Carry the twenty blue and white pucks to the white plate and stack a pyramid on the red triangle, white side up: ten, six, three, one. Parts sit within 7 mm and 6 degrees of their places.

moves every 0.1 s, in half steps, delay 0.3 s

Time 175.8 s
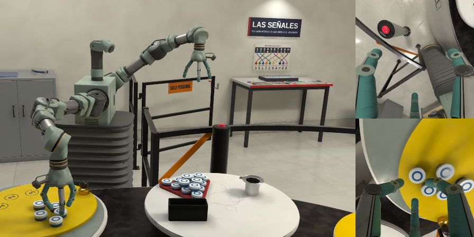C514 R402665560500600501462499593053t500466646i530517646m470517646e374594624 L533580791500600500501500400142t500582647i571459647m429459647e474548820

hold
hold
R498514506498500499500
R496530507
R496538507
R498534506
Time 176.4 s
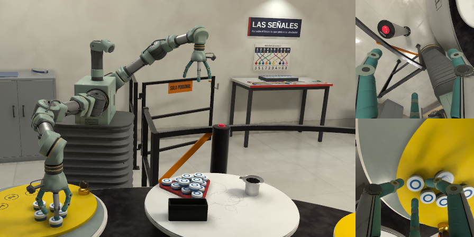C514 R400667559499600500463500593053t500466646i530517646m470517646e374596624 L533580791500600500501500400142t500582647i571459647m429459647e474548820

R499524504
R500512503
R499502502
hold
hold
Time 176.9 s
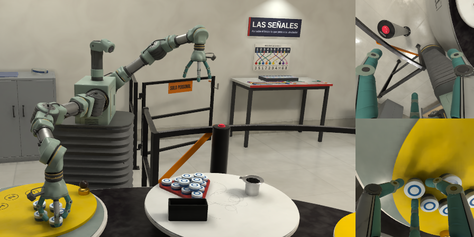C514 R400675560500600500463500593053t500466646i530517646m470517646e374599624 L533580791500600500501500400142t500582647i571459647m429459647e474548820

Rt500507500i493497500m507496500
Rt500511500i490495500m510494500
Rt500503500i498499500m501499500
Rt500502499i495497498m505497498
R497498503t500506497i490494496m510494495
Rt500510496i487492495m514492494
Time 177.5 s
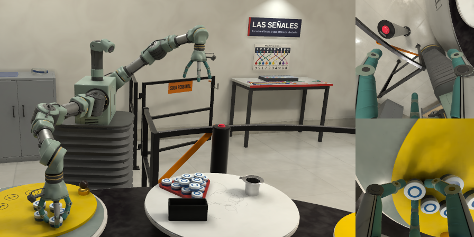C514 R400675560500600500463500593042t500472647i525515647m475515647e374599624 L533580791500600500501500400142t500582647i571459647m429459647e474548820

R497490503i488493495
R497476503
R500452506
R505428510500496500500
R520416523500492500500
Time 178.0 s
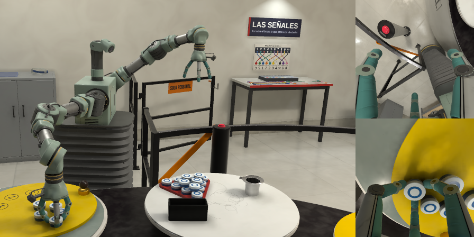C514 R400674560500600500463500593040t500472646i525514646m476514646e373598624 L533580791500600500501500400142t500582647i571459647m429459647e474548820

R540422539500488500500e488460511
R564440560500484500500e485472511
R581460575501482498500e491480508
R590478582501478498500
R593490585501476498500
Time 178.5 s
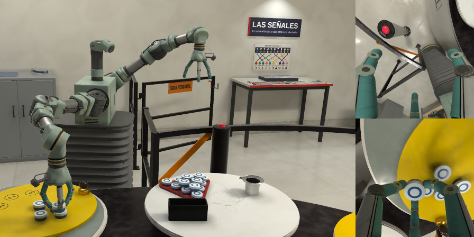C514 R405659565500600499458500591040t500472646i524514646m476514646e370589626 L533580791500600500501500400142t500582647i571459647m429459647e474548820

R595496586500474500500
R595498586500474500500
R595496586501474498500e533510486
R595496586501472498500e541516483
R595496586501472498500
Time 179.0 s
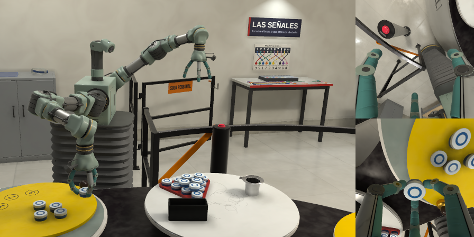C514 R427656583500600499442500581040t500472646i524514646m476514646e372586626 L533580791500600500501500400142t500582647i571459647m429459647e474548820

R593498585500470500500
R593498585500470500500
R595496586500470500500
R593496588501472498500
R593498588501472498500
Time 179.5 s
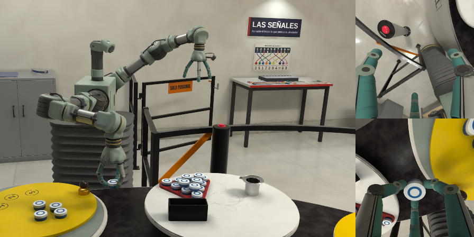C514 R449656603500600499425500566040t500472646i524514646m476514646e383589622 L533580791500600500501500400142t500582647i571459647m429459647e474548820

R593500585501472498500
R593502585500472500500
R593506585500474500500
R595508586500476500500i488495495m512492495
R593512585500478500500e619568515
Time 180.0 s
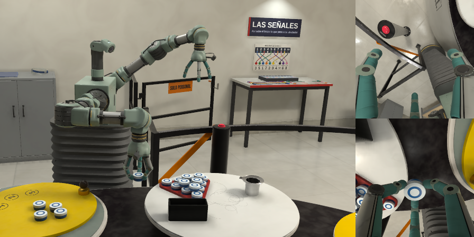C514 R472656623500600500412500547040t500472646i524514646m476514646e403598619 L533580791500600500501500400142t500582647i571459647m429459647e474548820

R592514587500478500500
R584516577498480499500
R573516568501484498500
R554514551501490498500
R535508536500494500500
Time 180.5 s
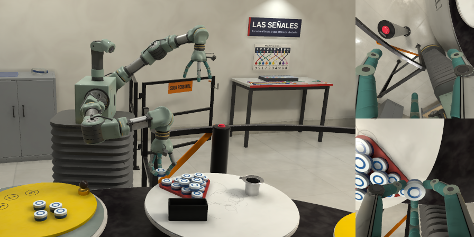C514 R494659642500600500404500530040t500472646i524514645m475514646e430613623 L533580791500600500501500400142t500582647i571459647m429459647e474547820

R519504521498496499500
hold
hold
hold
R495514503i489494496m513494495
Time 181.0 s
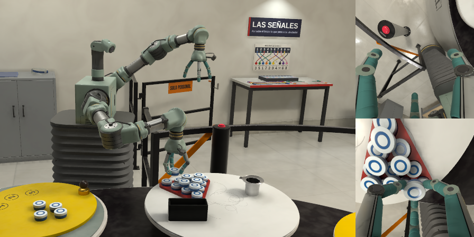C514 R504662651500600500403500523040t500472646i524514645m475513646e440616627 L533580791500600500501500400142t500582647i571459647m429459647e474547820

R493532505
R493542505502500501500
R497536503
R499524502
R499512502t500507498i492495497m509495497
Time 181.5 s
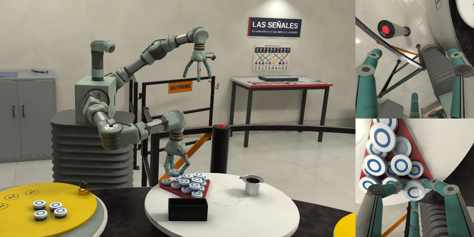C514 R504666652500600500403500522040t500472646i524514646m475514646e439619626 L533580791500600500501500400142t500582647i571459647m429459647e474547820

R497504503t500502499i497498499m503498499
Rt500499500i501500500m499500500
Rt500498500i502501500m498501500
hold
Rt500499500
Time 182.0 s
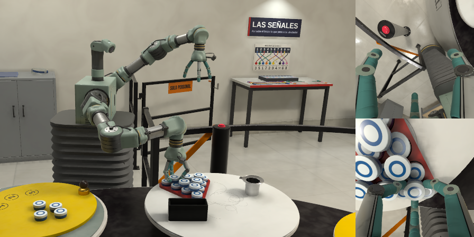C514 R504671652500600500403500522041t500471646i525514646m475514646e438620627 L533580791500600500501500400142t500582647i571459647m429459647e474547820

R499494502
R499482502
R497466500t500499500i501501500m499501500
R488446495500504500500
R476430488498508499500
R451432468500512500500
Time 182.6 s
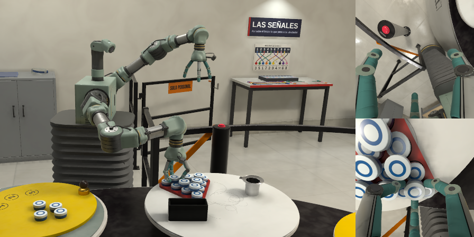C514 R504670652500600500403500522045t500469646i527515646m473515646e439619627 L533580791500600500501500400142t500582647i571459647m429459647e474547820

R426444447500516500500t500497501i502502501m498501501
R405466432500522500500
R397482427500524500500
R392492426500526500500m499501500
R395494426500528500500i501500500
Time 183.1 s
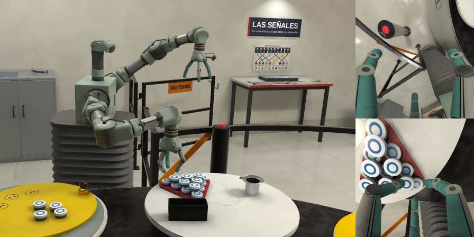C514 R495657645500600500405500531049t500467646i528516646m472516647e426611621 L533580791500600500501500400142t500582647i571459647m429459647e474547820

R395496426499530502500
R395496426500530500500
R394496424500532500500
R394496424500532500500e405458519
R394496424500532500500
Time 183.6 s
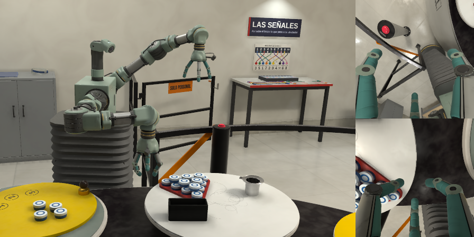C514 R470656627500600500414500551053t500466647i530517647m470517647e397595619 L533580791500600500501500400142t500582647i571459647m429459647e474548820

R395496426500532500500
R394496424500532500500
R395496426499532502500
R395498426499532502500e442490524
R395500426499530502500e449496522
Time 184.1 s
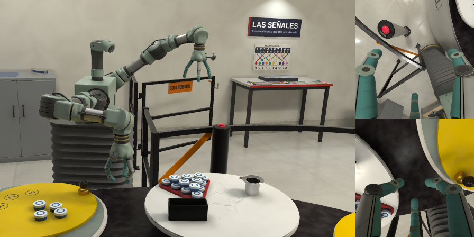C514 R446656609500600500430500571053t500466647i530517647m470517647e376586625 L533580791500600500501500400142t500582647i571459647m429459647e474547820

R394504424500528500500e457502519
R395510426500528500500
R397518427500526500500
R403526432499524502500
R416534441499518502500
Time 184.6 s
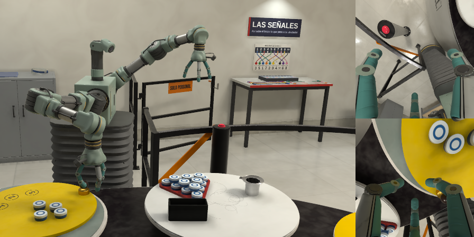C514 R422656591500600501449500586053t500466647i530517647m470517647e363585630 L533580791500600500501500400142t500582647i571459647m429459647e474548820

R433540456499514502500
R455534469497510500500
R470522482
R485508493
R493502499500502500500e504510495
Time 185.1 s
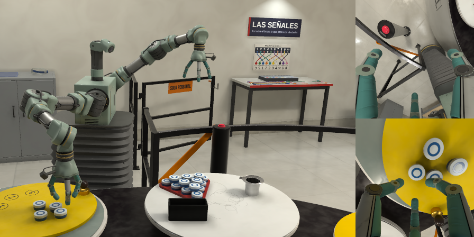C514 R402664577500600501464499593053t500466647i530517647m470517647e361589631 L533580791500600500501500400142t500582647i571459647m429459647e474548820

Re503510497
hold
hold
R499512502
R499528502
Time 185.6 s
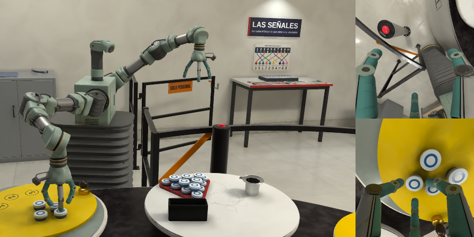C514 R400667575500600500466500594053t500466647i530517647m470517647e360590631 L533580791500600500501500400142t500582647i571459647m429459647e474548820

R499538502
R499534502
R499522502
R497512503
R497504503
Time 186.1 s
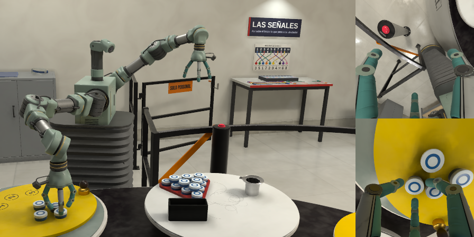C514 R400672575500600500466500594053t500466647i530517647m470517647e361594630 L533580791500600500501500400142t500582647i571459647m429459647e474548820

hold
hold
Rt500505500i496498500m504497500
Rt500509500i493496500m507496500
Rt500504499i495497499m505497499
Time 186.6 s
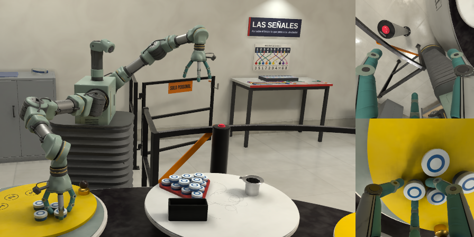C514 R400675575500600500466500594053t500466647i530517647m470517647e361594630 L533580791500600500501500400142t500582647i571459647m429459647e474548820

Rt500503500i498499500m503498500
Rt500503499i496498499m504497499
Rt500508498i491495497m509495497
Rt500512496i485492494m515492494
Ri485491494
R499494502m514492494
R499484502
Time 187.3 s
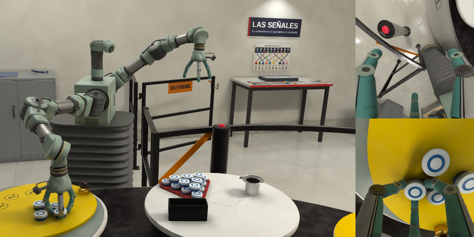C514 R400675575500600500466500594040t500473646i525515646m475514647e361594630 L533580791500600500501500400142t500582647i571459647m429459647e474548820

R500468503i486492494
R503440505
R509420511e499464507
R532416525e503464505
R557428541
R582450555
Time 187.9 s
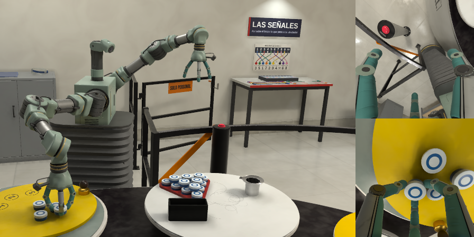C514 R401668575500600500466500594040t500473646i525514646m476514646e360590631 L533580791500600500501500400142t500582647i571459647m429459647e474548820

R596470564
R603486567
R603494570e544510477
R603496570e548516475
R603496570e559520471
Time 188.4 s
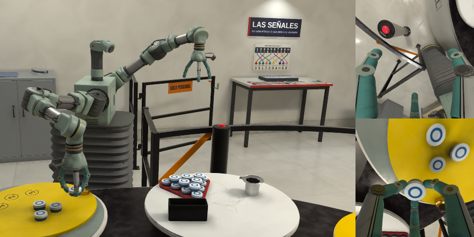C514 R417656586500600500466500594040t500473646i525514646m476514646e365584630 L533580791500600500501500400142t500582647i571459647m429459647e474548820

R603496570e567520471
R605498571
R606498570
R605498569
R603498570
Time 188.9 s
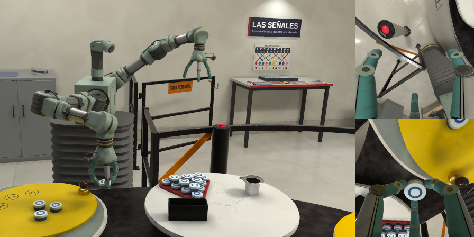C514 R442655601500600500466500594040t500473646i525514646m476514646e377588624 L533580791500600500501500400142t500582647i571459647m429459647e474548820

R603498570
R603498570
R605498569t500511496i487491494m514494494
R605496569
R605498571
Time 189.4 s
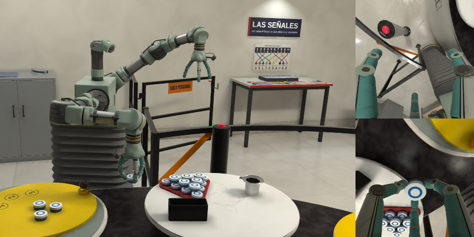C514 R467656617500600500466500594040t500473646i525514646m476514646e398596619 L533580791500600500501500400142t500582647i571459647m429459647e474548820

R605498571
R605500571e626554529
R603498570e626534537
R603498570
R602498569i485493494m513492495e616510549
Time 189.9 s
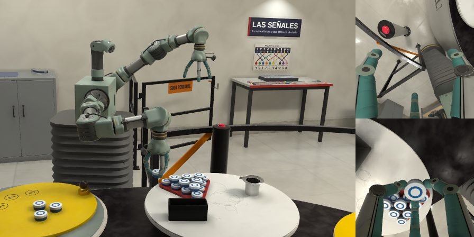C514 R492656633500600500466500594040t500473646i526514646m476514646e426611621 L533580791500600500501500400142t500582647i571459647m429459647e474547820

R600500568e606492551
R588498560e595492552
R573498550e577494548
R549498535e555498537
R531498522e534494524
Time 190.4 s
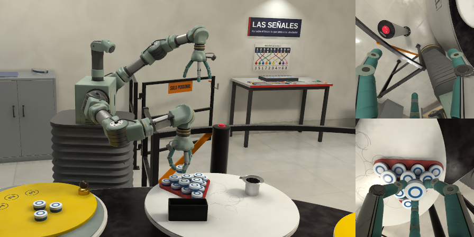C514 R516657648499600500466500594040t500473646i525514646m476514646e451612632 L533580791500600500501500400142t500582647i571459647m429459647e474547820

R514496512
hold
hold
hold
R500516500
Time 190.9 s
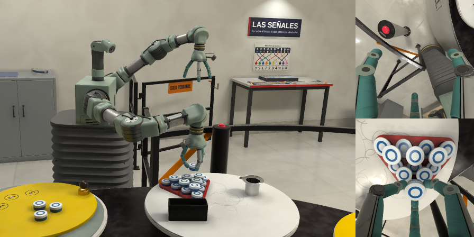C514 R526657655500600500466500594040t500473646i525514646m476514646e459611637 L533580791500600500501500400142t500582647i571459647m429459647e474547820

R501532498
R501540498
R500534500
R499524502
R497514503t500508497i489494496m510495496
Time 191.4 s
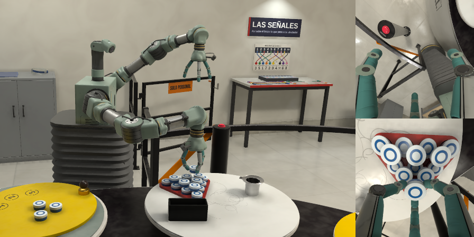C514 R526662654500600500466500594040t500473646i525514646m476514646e458614637 L533580791500600500501500400142t500582647i571459647m429459647e474547820

Rt500503499i496498499m504498499
Rt500499500i501500500m499500500
Rt500498500i502501500m498501500
Rt500497500i503502500m497502500
Rt500497500
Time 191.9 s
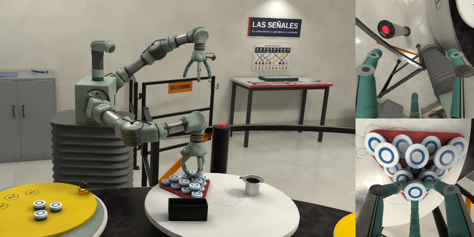C514 R526666654500600500466500594043t500471647i526515647m474515647e458616637 L533580791500600500501500400142t500582647i571459647m429459647e474547820

Rt500497500
hold
R496494502
R496482502
R496468502
R491452498
R478442492500502500500
